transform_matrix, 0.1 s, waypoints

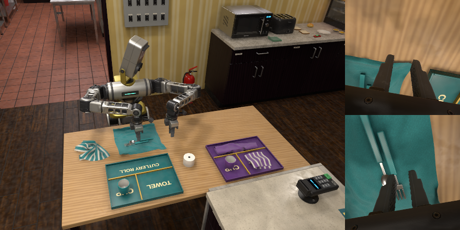R 430 -12 74, 0 1 -100, 100 0 0, 21. L 470 192 96, 1 0 -100, 100 0 1, 28. Base. Camera 1707 -229 1178, -77 26 -58, 29 95 4
right matrix: -0.001 1.000 -0.001 0.430 1.000 0.001 0.009 -0.012 0.009 -0.001 -1.000 0.074; gripper: 0.021
left matrix: 0.000 1.000 0.006 0.470 1.000 0.000 0.003 0.192 0.003 0.006 -1.000 0.096; gripper: 0.028
base: 0.000 0.000 0.000

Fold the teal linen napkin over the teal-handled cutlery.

right matrix: -0.010 1.000 0.005 0.443 1.000 0.010 0.000 -0.037 0.000 0.005 -1.000 0.074
left matrix: 0.000 1.000 0.006 0.471 1.000 0.000 0.000 0.161 0.000 0.006 -1.000 0.086
